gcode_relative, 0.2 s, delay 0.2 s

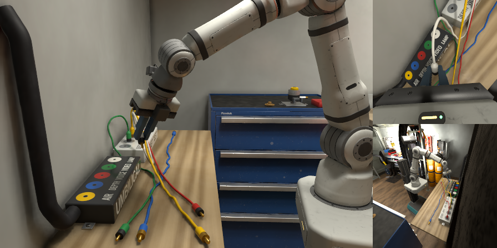R 595 177 165, 47 -12 -87, -60 -77 -22, 15. Camera 297 844 379, 25 -94 -25, -97 -26 0

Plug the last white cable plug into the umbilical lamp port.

G91 G1 X24.9 Y-21.1 Z-5.8 A-5.4 B-4.8 C4.1 S0.2
